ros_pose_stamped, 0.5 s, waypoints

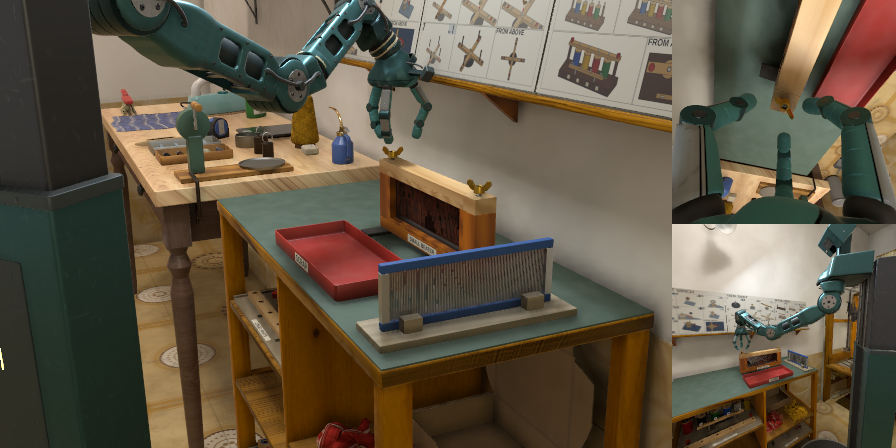R 671 -111 203, 0 0 -100, -63 77 0, 58, tips 0 -45 153, 29 17 152, -29 17 152. Base. Camera -702 -752 481, 83 47 -29, 48 -87 -3
pose: {position: {x: 0.6715, y: -0.1107, z: 0.2031}, orientation: {x: -0.336, y: 0.942, z: 0.000, w: 0.000}}
gripper: {position: 0.0583}
thumb: {thumb_x: 0.0000, thumb_y: -0.0449, thumb_z: 0.1525}
index: {index_x: 0.0292, index_y: 0.0169, index_z: 0.1525}
middle: {middle_x: -0.0292, middle_y: 0.0169, middle_z: 0.1525}
base: {forward: 0.0000, left: 0.0000, turn_left: 0.000}

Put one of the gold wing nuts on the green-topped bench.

pose: {position: {x: 0.6714, y: -0.1107, z: 0.2030}, orientation: {x: -0.336, y: 0.942, z: 0.000, w: 0.000}}
gripper: {position: 0.0367}
thumb: {thumb_x: 0.0000, thumb_y: -0.0332, thumb_z: 0.1525}
index: {index_x: 0.0257, index_y: 0.0154, index_z: 0.1524}
middle: {middle_x: -0.0258, middle_y: 0.0154, middle_z: 0.1524}
base: {forward: 0.0001, left: 0.0000, turn_left: 0.000}
